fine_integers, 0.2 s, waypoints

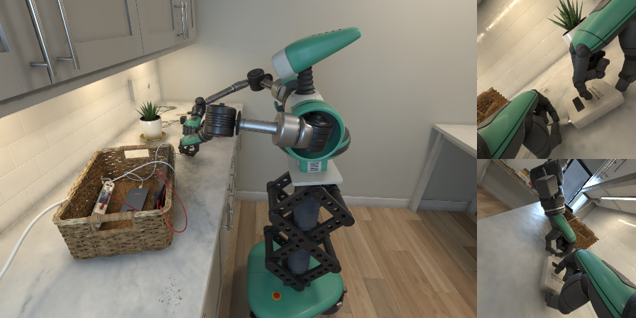R 520 -198 940, 8 32 -94, 15 93 33, 25, tips 15 19 124, 15 75 125, 6 43 74, -10 40 66, -22 39 59. L 534 -89 923, 27 -3 -96, -96 3 -27, 0, tips 14 -38 107, 19 -50 108, 7 -44 66, -10 -42 59, -22 -41 54. Base. Camera 236 1007 1494, 4 -88 -47, -100 -5 1
52044,-19840,93976,2490,30300,5111,2466,1509,1937,12425,1517,7460,12492,631,4347,7446,-997,4013,6649,-2164,3938,5904,53392,-8899,92251,-20501,21224,-3206,0,1370,-3802,10670,1921,-5040,10819,671,-4439,6616,-994,-4151,5893,-2175,-4089,5361,0,0,0

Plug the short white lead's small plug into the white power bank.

52013,-19945,92977,2503,30431,4793,2150,1508,1892,12466,1551,6830,12511,623,4364,7404,-1002,4092,6601,-2142,3937,5872,53385,-8986,92120,-20901,20707,-3256,0,1777,-4331,10457,2036,-4495,10454,670,-4438,6768,-994,-4160,5954,-2085,-4014,5419,-2,-5,-4
